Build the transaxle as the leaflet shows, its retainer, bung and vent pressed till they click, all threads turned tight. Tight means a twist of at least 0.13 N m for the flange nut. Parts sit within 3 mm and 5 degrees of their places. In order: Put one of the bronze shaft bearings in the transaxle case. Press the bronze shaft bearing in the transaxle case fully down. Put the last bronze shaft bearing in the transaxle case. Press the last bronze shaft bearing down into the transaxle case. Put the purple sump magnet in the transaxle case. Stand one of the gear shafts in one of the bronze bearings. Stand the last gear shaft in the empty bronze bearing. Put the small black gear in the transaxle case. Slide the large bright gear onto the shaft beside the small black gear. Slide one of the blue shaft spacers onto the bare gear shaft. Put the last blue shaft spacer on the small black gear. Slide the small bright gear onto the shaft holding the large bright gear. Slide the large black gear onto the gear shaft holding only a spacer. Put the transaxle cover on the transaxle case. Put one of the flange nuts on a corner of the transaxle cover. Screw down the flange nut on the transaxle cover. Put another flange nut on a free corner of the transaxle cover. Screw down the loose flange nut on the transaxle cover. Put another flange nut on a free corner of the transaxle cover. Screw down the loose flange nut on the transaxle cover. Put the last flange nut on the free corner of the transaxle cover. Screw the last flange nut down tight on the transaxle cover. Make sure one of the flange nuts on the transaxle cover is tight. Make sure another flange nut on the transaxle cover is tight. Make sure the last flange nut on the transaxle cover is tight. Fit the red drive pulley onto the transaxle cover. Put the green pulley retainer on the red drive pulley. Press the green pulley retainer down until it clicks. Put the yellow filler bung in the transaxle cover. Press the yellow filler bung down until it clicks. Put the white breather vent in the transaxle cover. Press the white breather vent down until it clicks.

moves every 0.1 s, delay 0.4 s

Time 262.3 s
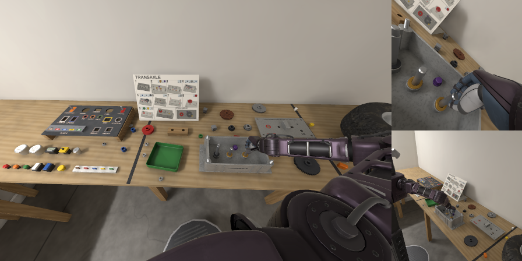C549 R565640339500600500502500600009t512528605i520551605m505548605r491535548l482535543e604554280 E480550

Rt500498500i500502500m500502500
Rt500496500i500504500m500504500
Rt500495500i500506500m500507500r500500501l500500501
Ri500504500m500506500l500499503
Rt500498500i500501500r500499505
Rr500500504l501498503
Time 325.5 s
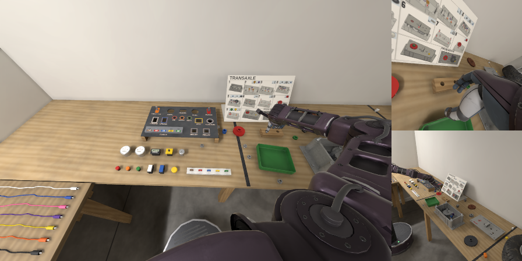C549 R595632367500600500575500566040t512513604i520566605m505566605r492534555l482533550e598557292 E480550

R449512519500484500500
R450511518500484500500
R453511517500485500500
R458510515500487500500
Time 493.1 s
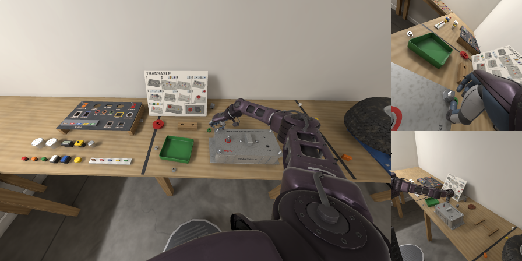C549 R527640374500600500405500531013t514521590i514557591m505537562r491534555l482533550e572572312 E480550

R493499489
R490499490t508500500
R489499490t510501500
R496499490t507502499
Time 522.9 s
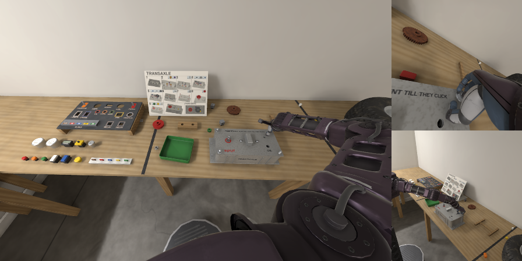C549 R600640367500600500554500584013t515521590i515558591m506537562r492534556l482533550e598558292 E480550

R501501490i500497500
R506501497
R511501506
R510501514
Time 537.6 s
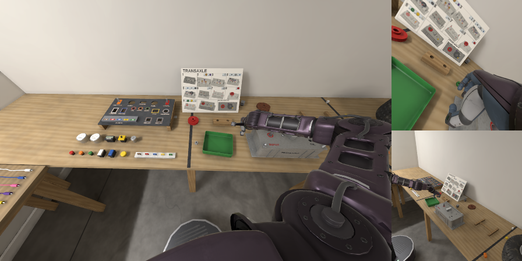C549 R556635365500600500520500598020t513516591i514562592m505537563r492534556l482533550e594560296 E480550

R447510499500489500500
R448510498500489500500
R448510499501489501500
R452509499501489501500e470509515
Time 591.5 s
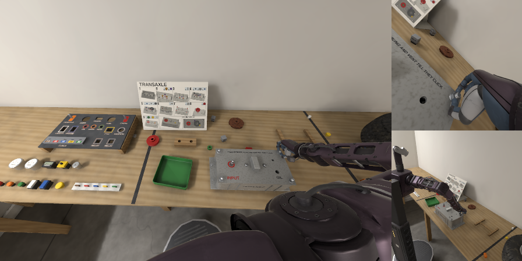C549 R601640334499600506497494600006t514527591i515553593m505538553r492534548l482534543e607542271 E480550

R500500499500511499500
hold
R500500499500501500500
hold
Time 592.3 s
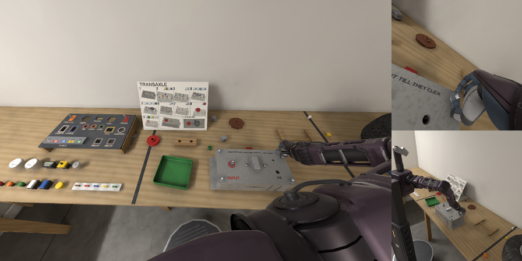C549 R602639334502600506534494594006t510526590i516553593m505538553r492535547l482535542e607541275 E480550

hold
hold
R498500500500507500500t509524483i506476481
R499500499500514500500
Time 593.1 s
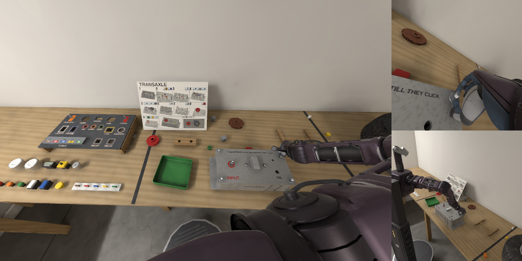C549 R602640334503600505551494586005t512527591i515551592m505538553r491536547l481535542e606542276 E480550

R498499500501515500500
R498499500500519500500
R498500500500518500500
R497500501500512500500i506478482
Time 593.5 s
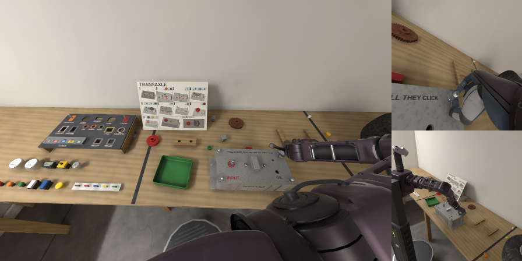C549 R602640333504600504560494580005t513527590i515551592m505538553r491536547l481535542e606543276 E480550

hold
hold
R497500501501507500500
R498500500501515500500
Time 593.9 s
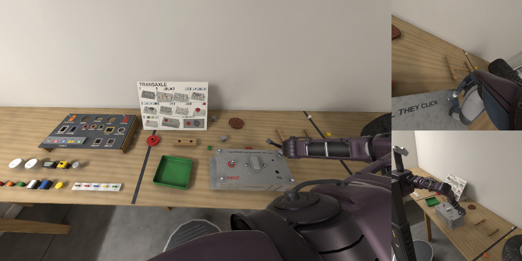C549 R603640333505600504577494564005t513527591i515550592m505538553r491536547l481535542e606546277 E480550

R498499502501519500500i505480484
R497498505500518500500t503526482i505479484
R497498506500511500500
hold
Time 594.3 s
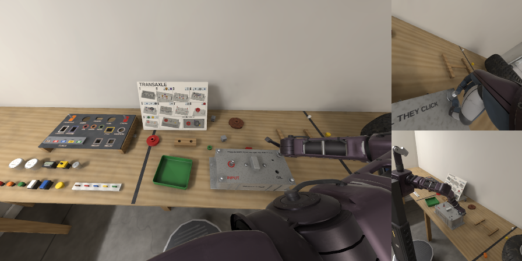C549 R603640332505600503582494557003t515527590i515549591m505538553r491536547l481535542e605548278 E480550

Rt504525480i506478482
hold
Rt503520486i504482487
Rt501508496i501494497
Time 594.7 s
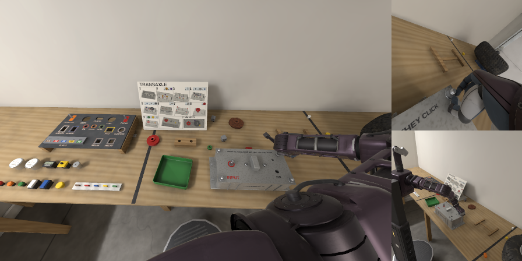C549 R603640331506600501593494537000t516530591i516546591m505538553r491536547l481535542e605551280 E480550

Rt499493501i498512503m500499504r500499503l500499503
R500500508t499488502i497517503m500499503l500499502
Ri497520503m500499506r500498506l500499504
Rt499493500i497518502m500500504l501498503
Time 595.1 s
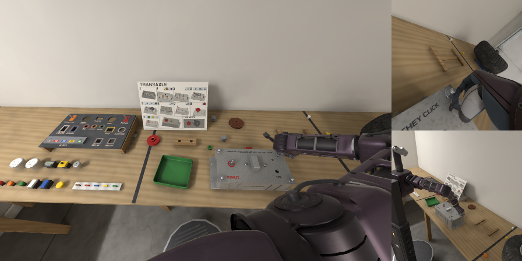C549 R602640331505600501593494537000t516532590i517540589m505538553r491536547l481535542e605551281 E480550

Ri499506500m500500505r500500503l501498503
Rt500500499i500499500m500500504r500500502l501499503
R499498498
Ri500497500r500500502
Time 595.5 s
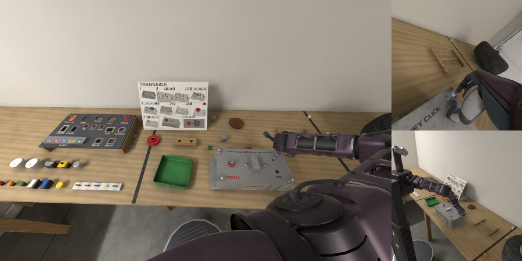C549 R603640332505600502593494537013t515522591i514558592m505536558r491534551l481534546e605552280 E480550

Rl500500501
Ri500499500
hold
hold
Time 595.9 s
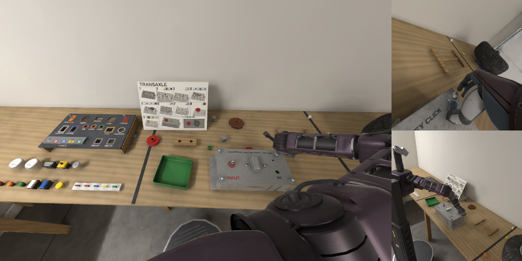C549 R602639332505600502593494537014t514521590i514559591m505536562r491534554l482533549e605552280 E480550

hold
hold
hold
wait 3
R499499500500496500500
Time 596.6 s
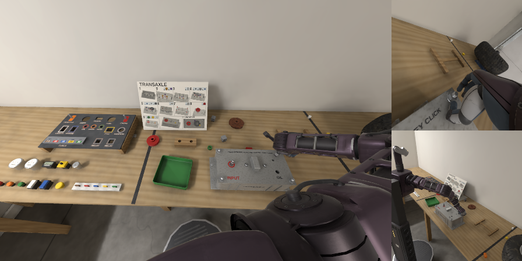C549 R603640332505600502593494537013t514521590i514558591m505536562r491534555l482533550e605552280 E480550

R499499500500492500500
R499499500500489500500
R499500500499486500500
R499500500499485501500
R500499500499484501500
R500499499499484500500
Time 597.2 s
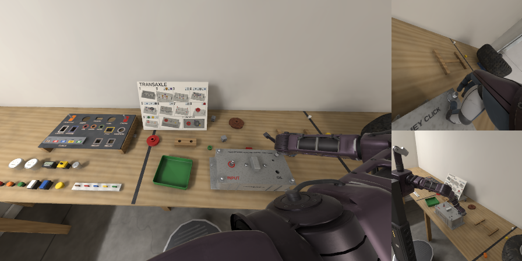C549 R602639332505600502590494544013t514521590i514558591m505536562r491534555l482533550e605550279 E480550

R499499499500485500500
R499499500500485501500
R499499500499485501500
R499499500499485500500
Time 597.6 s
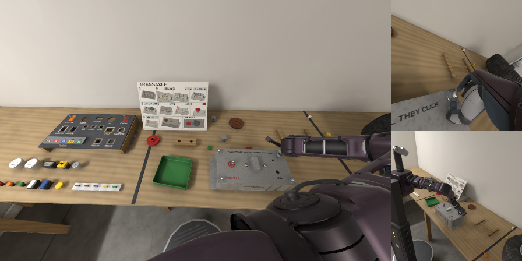C549 R603639332504600502578496563013t514521590i514558591m505536562r491534555l482533550e606547278 E480550

R499499500500485500500
R499499500500485501500
R499499500499485501500
R499499500499485501500
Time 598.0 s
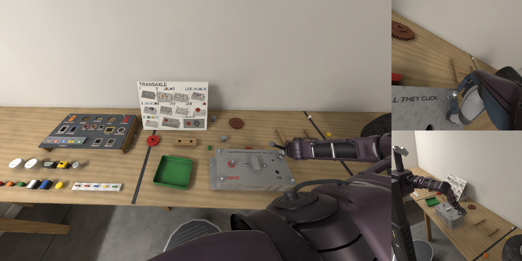C549 R603639332503600502562497579013t514521590i514558591m505536562r491534555l482533550e606543276 E480550

R499499501499485500500
R500499501500485500500
R499500500500485501500
R500500500499488501500
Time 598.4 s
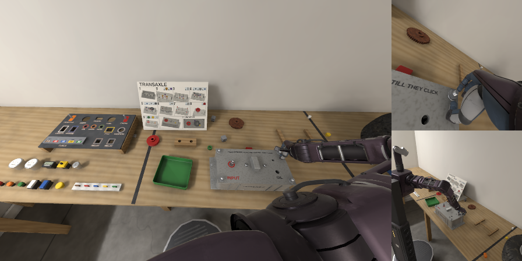C549 R602639333501600501543498590013t514521590i514558591m505536562r491534555l482533550e606541275 E480550

R502500500499491500500
R506500501500494500500
R508501501
R506501501500500500500
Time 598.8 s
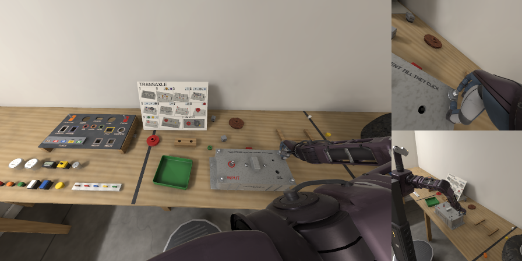C549 R603639333500600501522499598013t514521590i514558591m505536562r491534555l482533550e606539274 E480550

hold
hold
hold
hold
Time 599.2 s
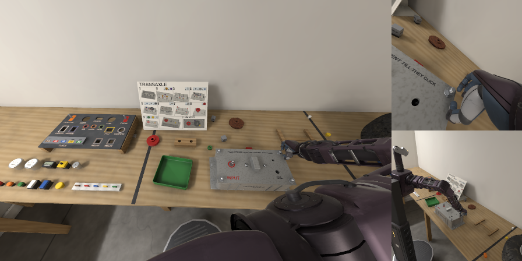C549 R606640333500600500515500599013t514521590i514558591m505536562r491534555l482533550e607540273 E480550

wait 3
R498500500500497500500
R496499501501494500500
R495499501502493500500
R495499501502492500500
R496499501501492500500
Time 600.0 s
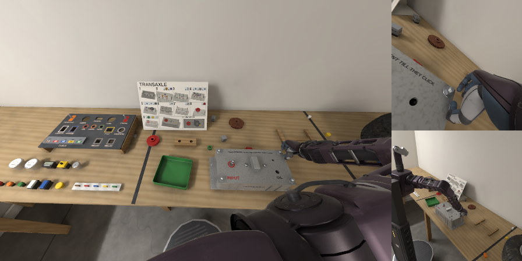C549 R606640333500600500515500599013t514521590i514558591m505536562r491534555l482533550e607540273 E480550

R496499501501493500500
R495499501501493500500
R495499500501493500500
R495499500501492500500
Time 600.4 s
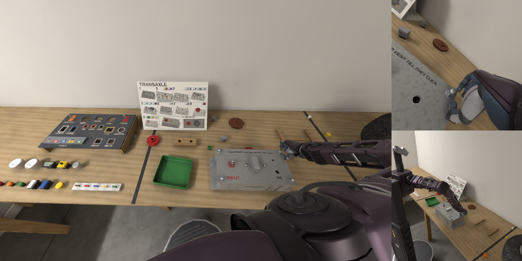C549 R605640333500600502505498600013t514521590i514558591m505536562r491534555l482533550e607541271 E480550

R495499501502492500500
R495499501502493500500
R496499501501494500500
R496499500500495499500
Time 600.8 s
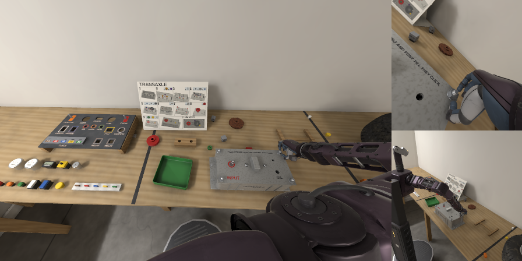C549 R603640334499600504494496600013t514521590i514558591m505536562r491534555l482533550e608543269 E480550

R496499500500496500500
R497500500500498500500
hold
hold
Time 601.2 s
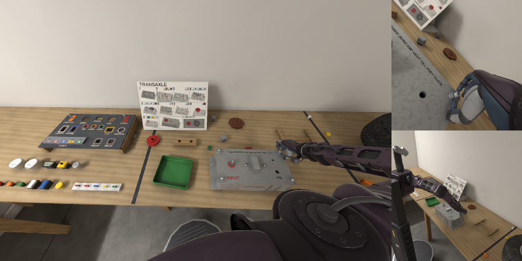C549 R602640334499600506484494598013t514521590i514558591m505536562r491534555l482533550e609547265 E480550

hold
hold
R498498500
hold
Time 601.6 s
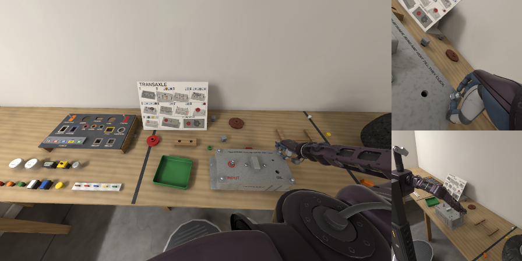C549 R601640334499600506480494598013t514521590i514558591m505536562r491534555l482533550e609548264 E480550

R498498500
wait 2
R499499501t500504500i500495500
hold
Rt500504500i501495500
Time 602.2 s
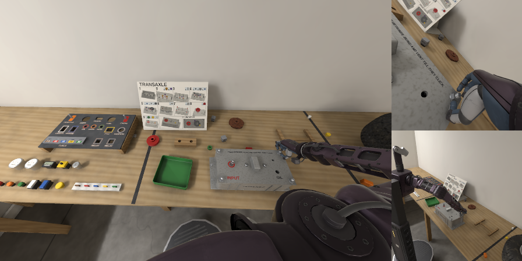C549 R601640334499600506480494598013t514521590i514558591m505536562r491534555l482533550e609548265 E480550

Ri501495500
Rt500502500i501495500
Rt500502498i500496498
Rt501512494i502487492m500500498r500500498l500501499
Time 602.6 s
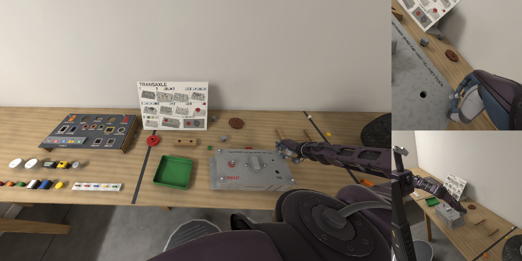C549 R601640334499600506480494598008t514524590i515554592m505536562r491534555l482533550e609548265 E480550

Rt503521487i505480485m500500497l501500498
Rt503523486i505478483r500500497
Rt504525484i506476481m500500497l501500498
Rm500500497r500500498l501500498
Rr500500498
Rm500500497r500500498l500500498
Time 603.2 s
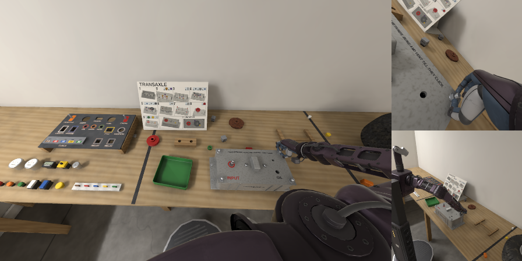C549 R601640334499600506480494598005t514526590i515551592m506537560r491534554l482533548e609548265 E480550

hold
R498499501500501500500m500500498r500500498l500500498
R499499501500506500500m500500498r500501498l500501498
R499499501501511500500
R498499501501515500500
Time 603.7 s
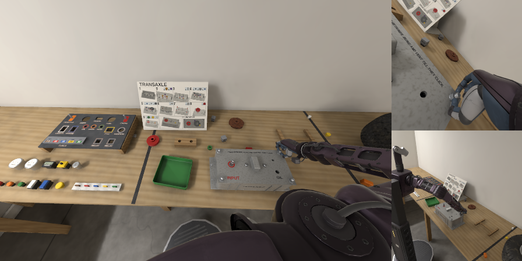C549 R601639334499600506480494598005t515527590i515552592m506537556r492534551l482533546e609548265 E480550

R498499501500517500500m500501499r500501498l500501499
R499499501500518500500
R499500501500520500500
R499500501500517500500
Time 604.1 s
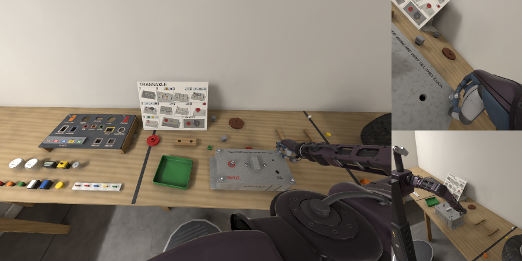C549 R602639334499600506488494599005t514527590i515552592m506537554r492535549l482534544e609545267 E480550

R500500501500510500500
hold
hold
R500500501500509500500
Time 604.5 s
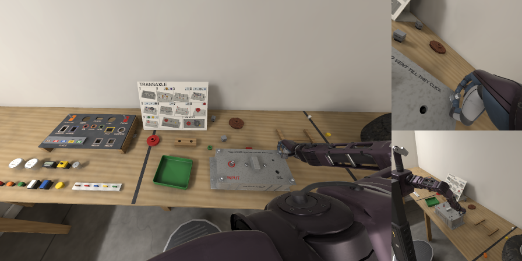C549 R601639334501600506516494598006t511526590i515552593m506538553r492535547l482535543e608542272 E480550

R499500501500515500500
R499500501500512499500t509525483i505475479r500501500
hold
hold
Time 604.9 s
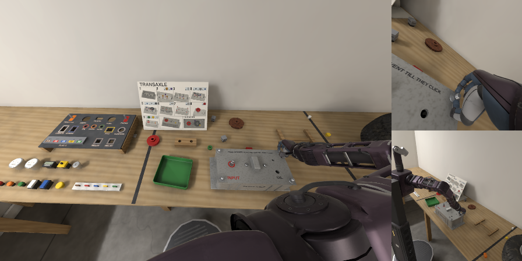C549 R601639334501600506522494597006t510526591i516552593m506538553r492535547l482535543e607542273 E480550

hold
R499500501501506500500
R499500501501511500500t511525482i505475479
R499500501500509500500
